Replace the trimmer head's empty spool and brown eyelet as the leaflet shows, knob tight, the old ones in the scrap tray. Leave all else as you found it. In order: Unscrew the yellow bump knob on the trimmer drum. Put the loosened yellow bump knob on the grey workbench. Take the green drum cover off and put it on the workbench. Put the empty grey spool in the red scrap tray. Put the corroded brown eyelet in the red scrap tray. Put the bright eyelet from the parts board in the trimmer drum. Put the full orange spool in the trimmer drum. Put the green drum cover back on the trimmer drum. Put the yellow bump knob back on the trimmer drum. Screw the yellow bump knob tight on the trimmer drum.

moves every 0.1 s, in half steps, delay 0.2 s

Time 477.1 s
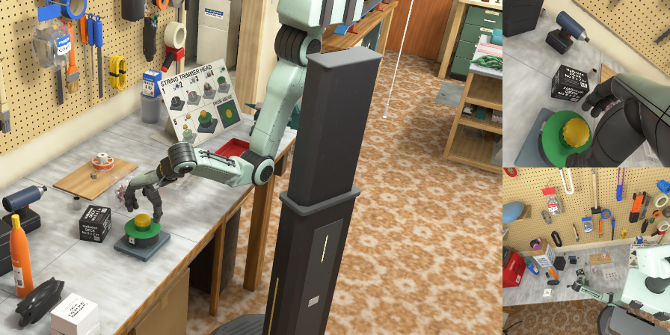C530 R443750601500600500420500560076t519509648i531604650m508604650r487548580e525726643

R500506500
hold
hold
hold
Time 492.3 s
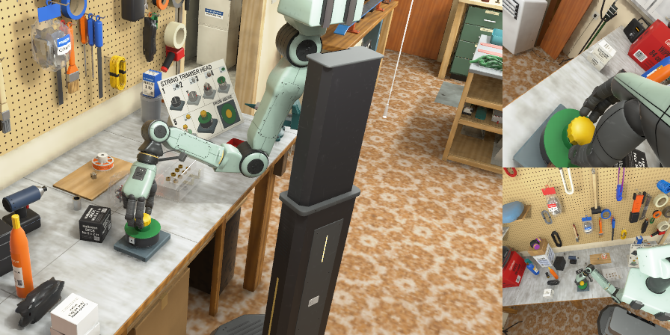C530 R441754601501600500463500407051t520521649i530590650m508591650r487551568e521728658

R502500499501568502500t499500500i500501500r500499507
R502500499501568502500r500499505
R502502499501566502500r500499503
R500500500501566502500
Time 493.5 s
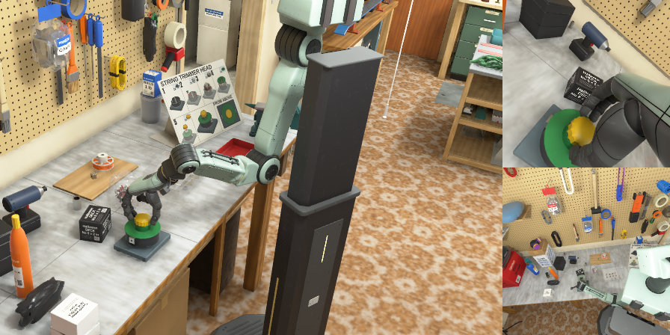C530 R441754601500600499409500542052t519521649i531592650m509592650r487549580e530729650

R502500499501518497500t500505500
R502500499501504497500t500505500i500495500m500495500
R500498500502496499500t500502500i500501500m499500500
R500500500502468499500t501508499i499497500m499497499r500500498
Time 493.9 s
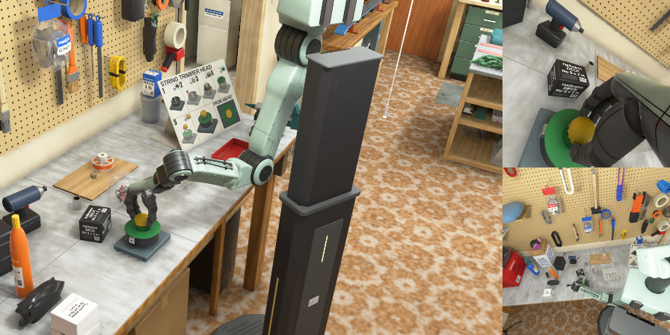C530 R441754601500600499425500566044t519524649i531587650m508588650r487549580e524726643

R500500500500438500500t501516497i499494499m500494498r500500496
R501500502500424500500t501518496i499492499m500492498
R501498504498420501500t500518496i500492498m500490498r500500496
R500498504498424501500t499515497i500493499m500491498r500500497
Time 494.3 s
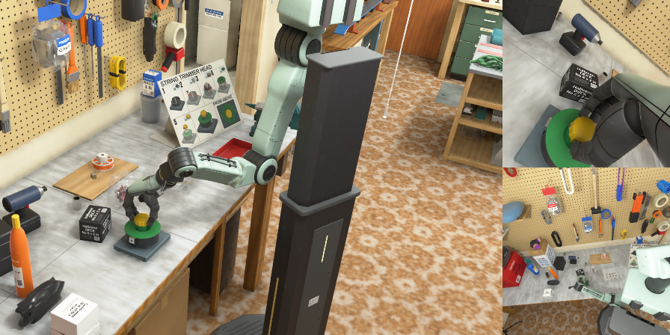C530 R441755601501600501406500533039t521527649i530585650m508586649r487549576e529729650

R499498503498428501500t498512497i500494499m500493498r500500497
R499498503498428501500t498510498i499496499m500495499r500501497
R499498503498430501500t498509498i499497499m500496499r500501497
R499498503498432501500t498508499i499498500r500501497
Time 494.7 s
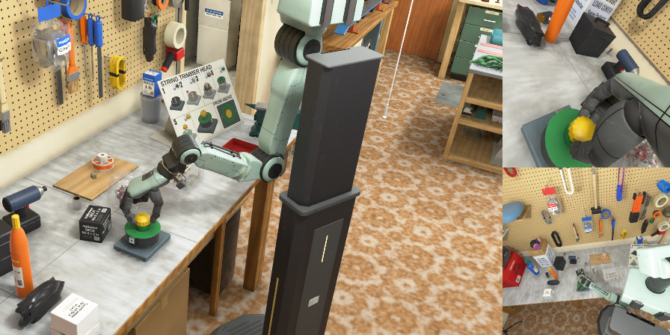C530 R441755601501600501401501484039t521527649i531584650m508585649r487549573e534730656

R499498503500432500500t497507499i500498500m500497499r500501497
R499498503500430500500
R499500503497430499500r500502499
R496498501497428499500t498506499i499498500r500501500
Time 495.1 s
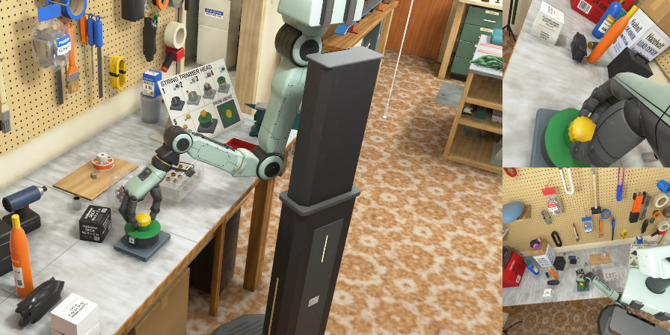C530 R442755601500600501423501436040t520526649i531585650m508586650r487550569e533731659

R496498501500424500500
R496500501500422500500i500499500r500499501
R496498501499422498500t498505499m500497500r500499502
R496498501499422498500
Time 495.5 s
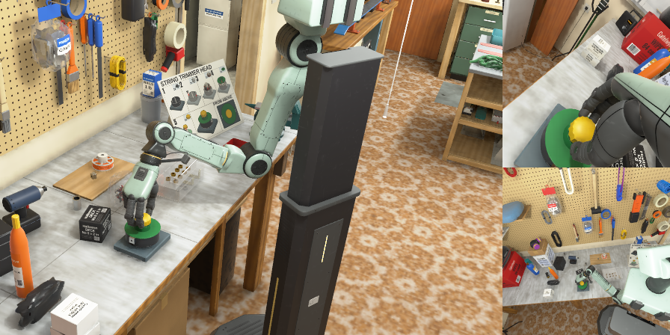C530 R442755601500600501469500405040t520526649i530585650m508586650r487551568e524729658

R496498500499420498500r500500502
R497498499499426498500t498504499m500498499
R497498499500454500500r500499502
R497498499500484500500
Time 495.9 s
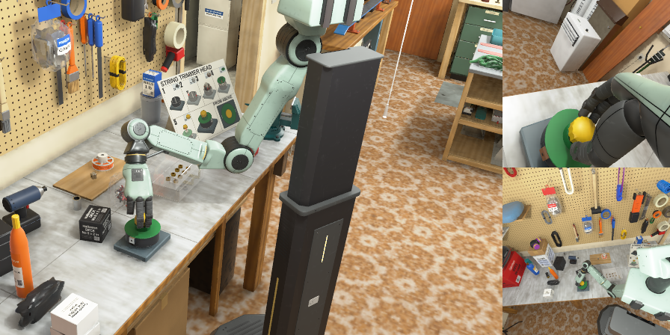C530 R442754601500600500527500404041t520526649i531585650m508586650r487551571e508723655

Rt498506499m500497499
Rt498508498i499498499r500500499
Rt498506499
Rt500502500i500499500m500499500
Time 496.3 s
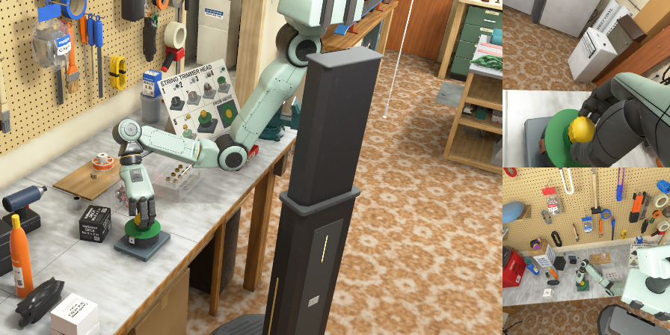C530 R442754601500600500540500408041t520526649i531585650m508586650r487550572e503721653

R497498499500502500500t500499500i500500501m500501500r500500501
Rt500499500i500501500
R500498500500508500500t500499500i500501500m500501500
R500500500500536500500t500499500i500502500m500501500
R500500500500564500500t500497500i500503500m500503500
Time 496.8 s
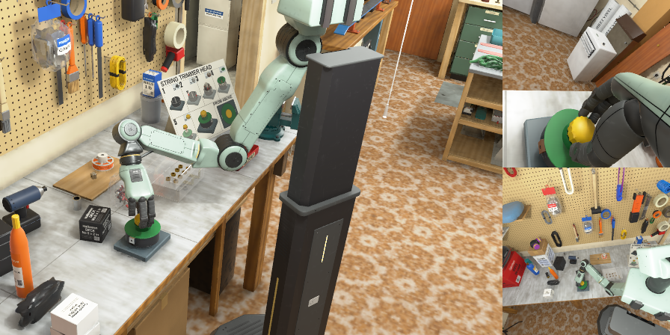C530 R441754601500600500539500408043t520524649i531586650m508587650r487550572e503721653

R503500501500576500500t500495500i500505500m500504500
R503500501501576502500i500503500
R502500499501576502500t500499500i500503500r500499502
R500500500500576500500i500501500r500499505
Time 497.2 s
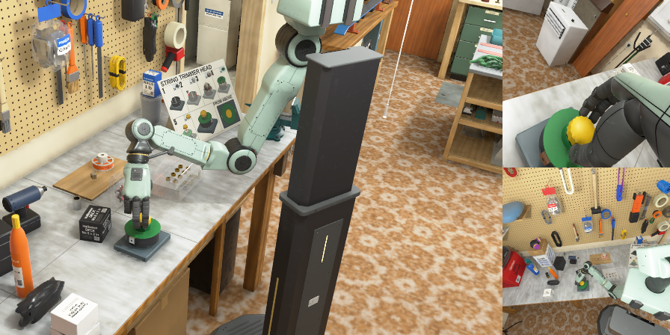C530 R441754601501600500499500400049t520521649i531590650m508590650r487550572e513725656

R500500500501574502500r500499505
R500500500501572502500r500500504
R502500499501570502500r500500503
R502500499501568502500
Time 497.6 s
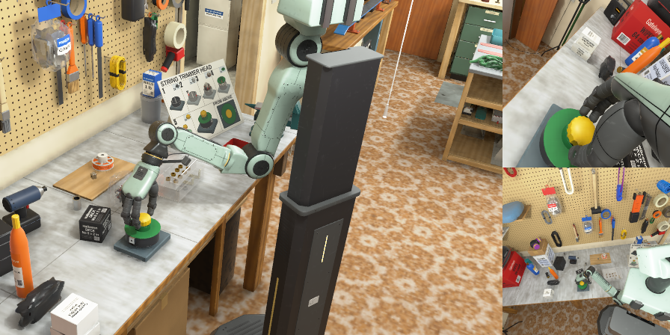C530 R441754601501600500444501417053t520520649i531592650m508591650r487549577e527729659

R502502499501566502500
R500500500501566502500
R500500500501566502500
R500500500503568501500
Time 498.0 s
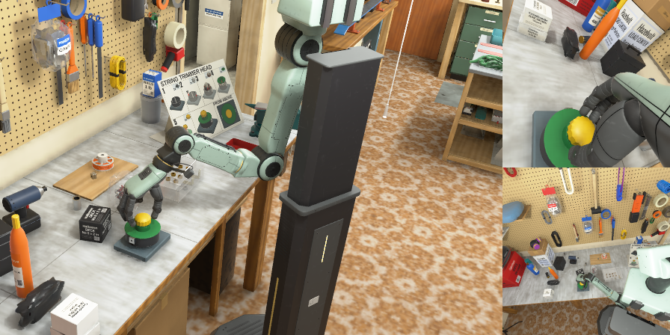C530 R441754601501600500410501456052t520520649i531592650m508591650r487549580e534731659

R502502499502570499500
R501500497500572500500
R499500498502576499500
R499500498502576499500
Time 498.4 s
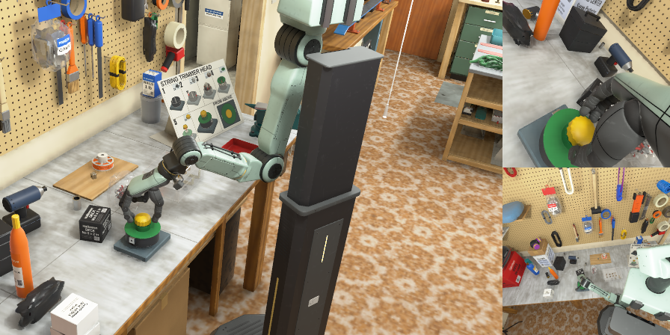C530 R441754602500600500400500507052t520520649i531592650m508591650r487549580e533730655

R499500498502570499500t499502500i500497500m500498500
R500500500502546499500t499505500i500494500m500495500
R502500499502518499500t500505500i500494500
R503500501501506497500t500505500i500496500m500496500
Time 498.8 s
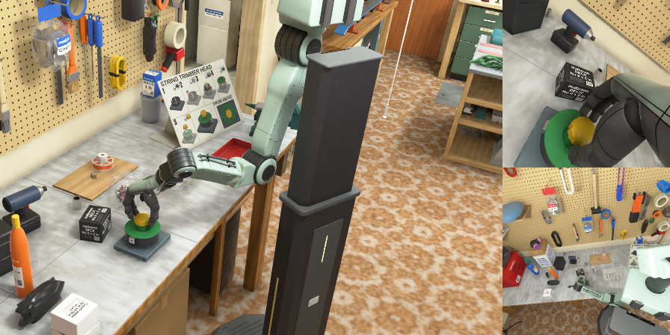C530 R441754601499600499420500559052t520520649i531591650m508591650r487549580e526727644

R501498502501498497500m500499499
R500500500502468499500t501509498i499495498m500496498r500500497
R500500500500436500500t501516496i499492498m500493498r500500496
R501498502498422501500t501514497m500494499
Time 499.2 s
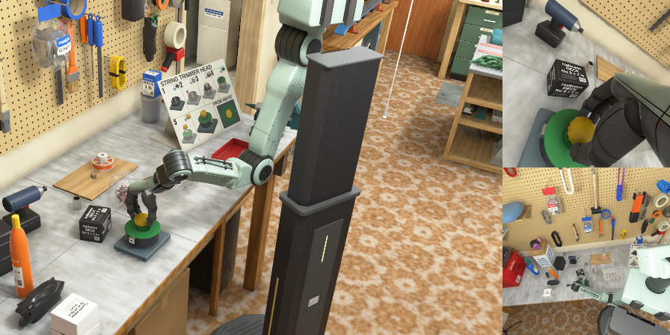C530 R441754601500600500425500566043t519525649i531586650m508586650r487549580e524726642

R501498502498422501500t501515497i499492499m500493499r500500497
R500498500500426500500r500500497
R500498500500428500500t500513498m500494499r500500497
R500498500498430501500t499512498i499494499m500495499r500501497
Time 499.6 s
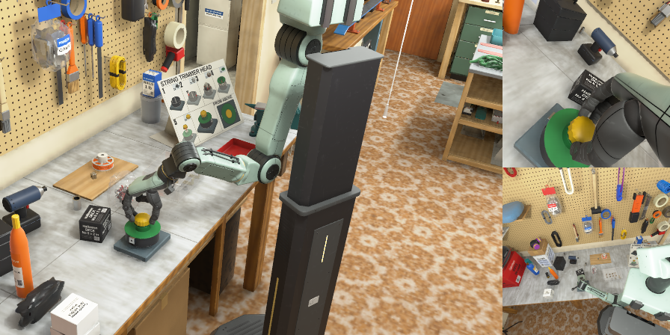C530 R441754601500600500402500518040t520526648i531585650m508585649r487549575e531730653

R501500502497432499500t499510498i499495499m500496499r500501497
R501500502497432499500t500509498i500496499m500497499r500501497
R501500502497432499500t500507498i500496499m500498499r500501497
R500500500499432498500t499506499i500496499
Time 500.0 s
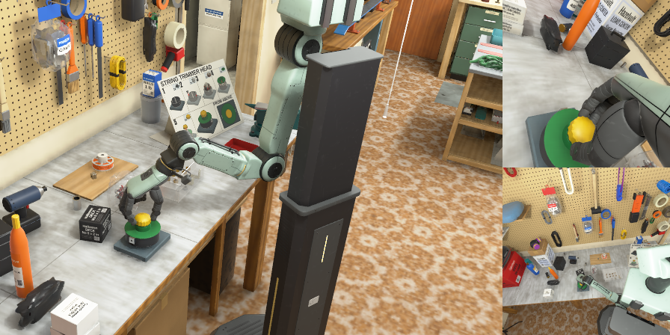C530 R441754601500600501407500464040t520526649i531585650m508585650r487549571e534731658

R500498500500430500500t499507499m500497499r500501498
R500498500499428498500t500512498i499494499m500495499
R501500502499426498500t500513498r500501499
R498498501499424498500i499494499m500494499
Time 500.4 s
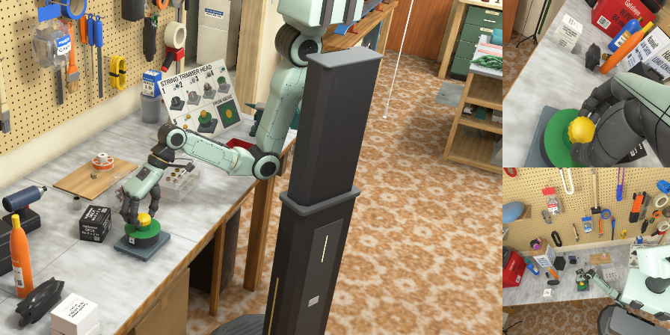C530 R441754601499600501443500418041t519525648i531585650m508586649r487551568e527729659

R498498501499422498500
R498498501501420497500t500511498m500495499
R498498501501422497500t500510498i499495499m500496499
R498498501501428497500t500509498
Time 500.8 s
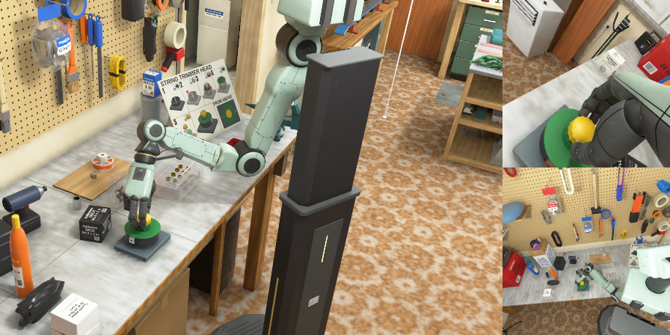C530 R441754601499600500491500400040t519526648i531584650m508585649r487552567e516727657

R500498500501454497500m500497499
Rt499508499
hold
Rt499510498m500496499
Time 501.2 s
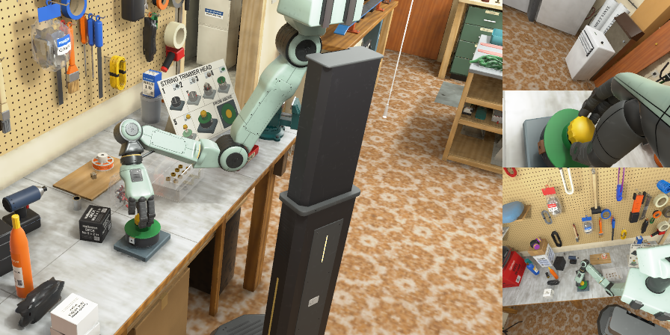C530 R441754601500600500539500408040t520526648i531585650m508585649r487552567e503721653

Rt499508499i500496500m500497500
Rt500502500i500499500m500499500
R500498500500502500500t500499500i500501500m500501500
R500500500500504500500
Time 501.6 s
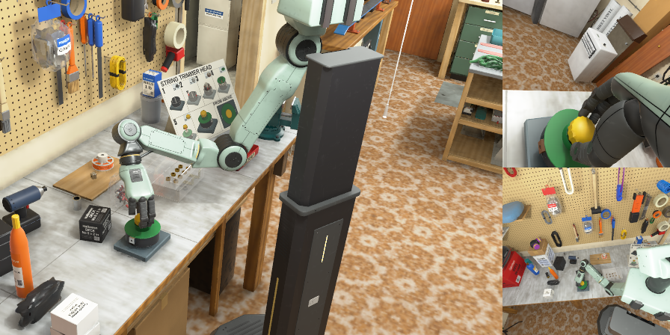C530 R441754601500600500540500408041t519525649i531585650m508585650r487552567e503720653

R500500500500510500500t500499500i500501500m500501500
R500500500500534500500i500501500m500501500
R500500500500562500500t500497500i500503500m500503500
R503500501500576500500t501496500i500504500m500504500
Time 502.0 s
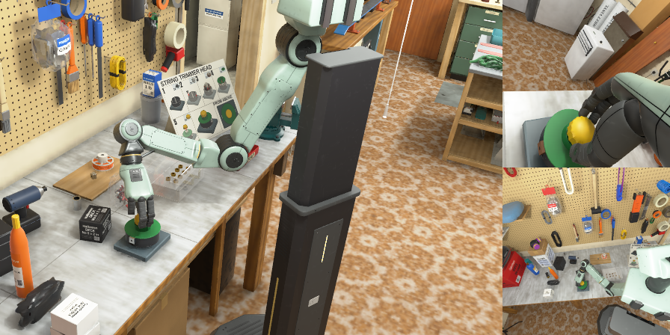C530 R441754601500600500533500406044t519523649i531586650m508587650r487552567e504721653

R503500501501578502500t501496500
R503500501501576502500t500499500i500503500m500502500r500498504
R502500499500576500500r500497507
R499500498500574500500m500501500r500498509
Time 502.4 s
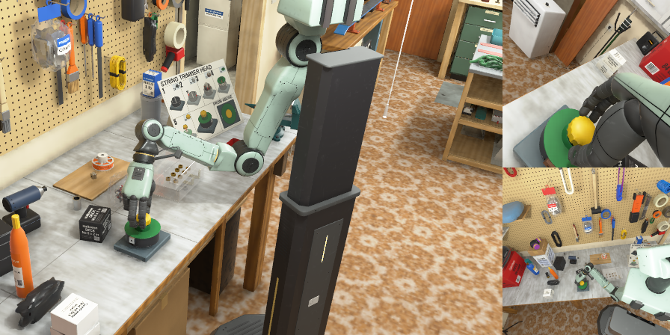C530 R441754602501600500470501405052t520519649i531591650m508591650r487551568e521728658

R500500500501572502500r500499507
R502500499501570502500t500501500r500500505
R502500499501568502500
R500500500501566502500
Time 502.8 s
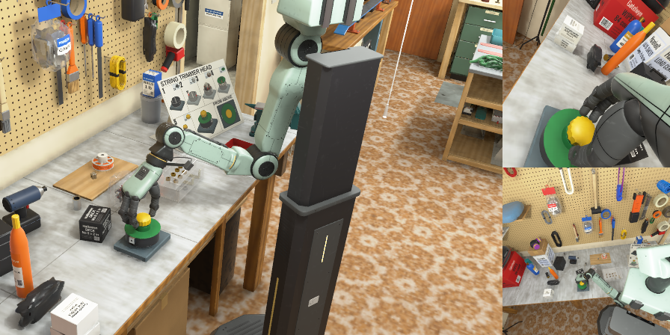C530 R441754601501600500429501430053t520520649i531592650m508592650r487548577e529730659

R500500500501566502500r500500501
R500502500501568502500
R502502499503568501500
R501500497502570499500
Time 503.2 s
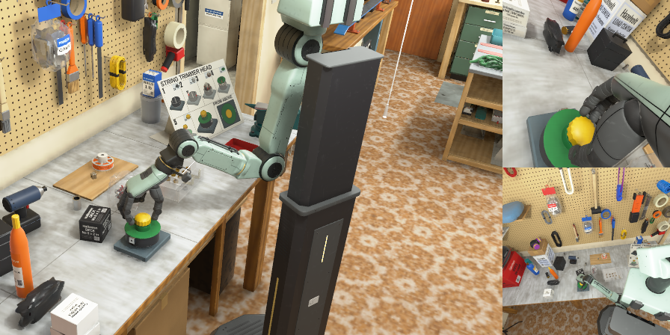C530 R441754602501600499403500474052t520521649i531592650m508592650r487549579e534731658

R499498498502572499500
R499500498502574499500
R499500498502576499500
R500500500502572499500t500502500i500497500m500498500
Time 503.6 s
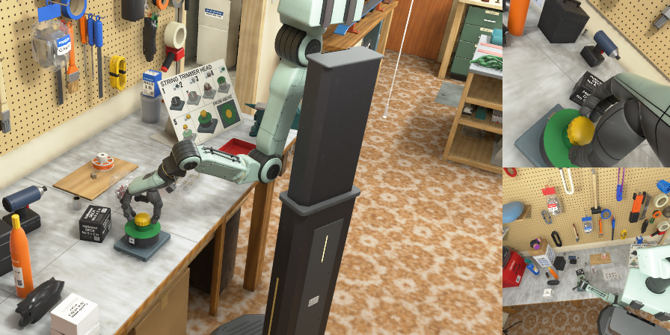C530 R441754601500600499404500528052t520521649i531592650m508592650r487549580e531730652

R500500500502546499500t500505500i500494500m500495500
R502500499502518499500t500505500
R502498499502506499500t500505500i500496500m500495500
R501498502502496499500t500502500i500499500m500500499
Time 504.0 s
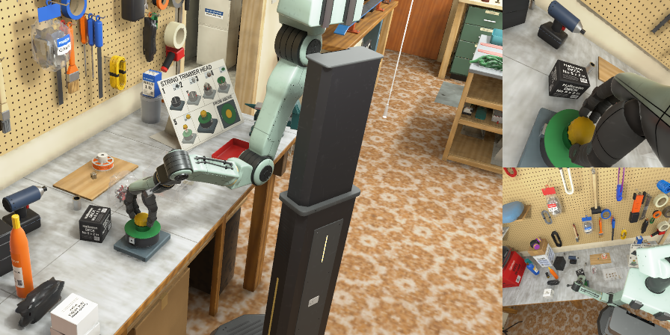C530 R441754601500600500424500566046t520523649i531587650m508588650r487549580e524726643

R500500500500466500500t500508498i499496499m500498499r500500498
R500500500499438498500t500514497i499493498m500495498r500500496
R501500502500424500500t500514497
R500498504498422501500t500514498i499493499m500493499r500500496
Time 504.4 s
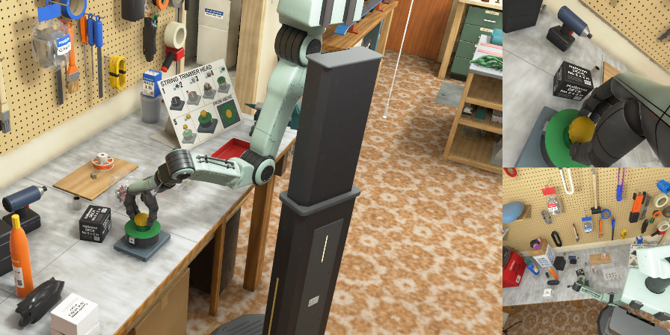C530 R441754601501600500411501546040t520526648i531585650m508586649r487549578e527728647

R500498504498424501500t500514497r500500497
R499498503498426501500r500500497
R499498503498428501500t499512498i499495499m500495499r500501497
R499498503498430501500t498510498i500496499m500497499r500501497
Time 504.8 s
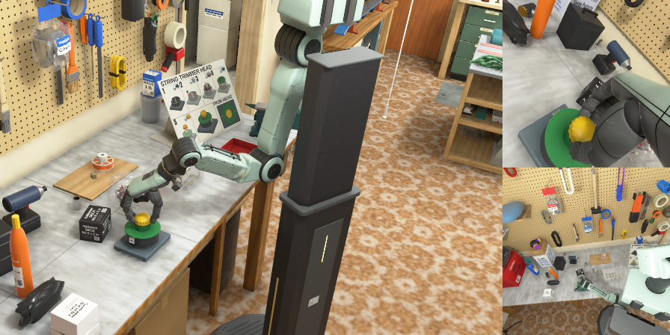C530 R441754601501600500400501490039t521526649i531584650m508585649r487549573e534730656

R499500503498432501500t498508498i500497499r500501497
R499500503498432501500t498507499r500501497
R498498501500430500500
R498498501500430500500t499509498r500501498
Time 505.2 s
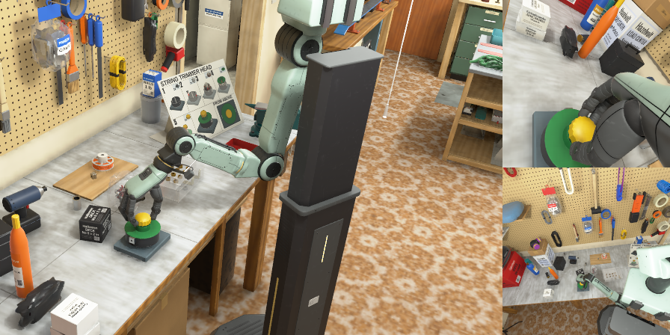C530 R442754601501600500419501442040t520526648i531584650m508585649r487550569e533731659

R498498501498428501500t499510498i499496499m500496499
R498498501498424501500r500501499
R496498501499422498500t499511498
R496498501499422498500
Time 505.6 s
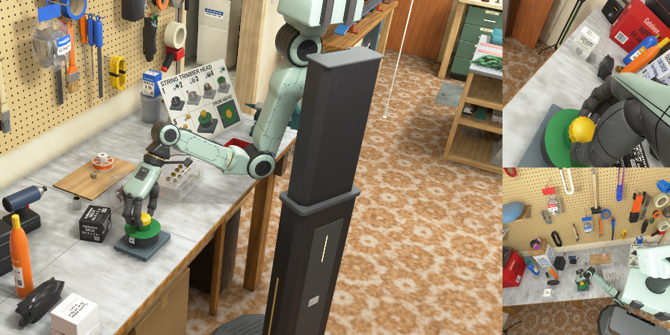C530 R442754601500600501455500411040t520526648i531584649m508585649r487551567e527729659

R496498500499422498500i500495500m500495499
R497498499499420498500t499511498
R497498499499426498500
R497498499499454498500
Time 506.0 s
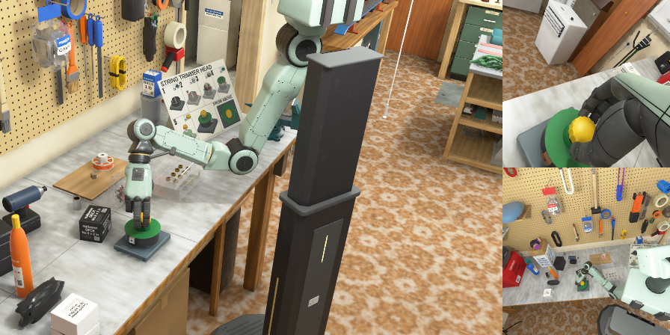C530 R442754601500600501513501401040t520526648i531584650m508585649r487552567e512725656

Rt498509499i499497499m500497499
Rt498508499
Rt498507499i499498499m500498499
Rt499505499i500499500
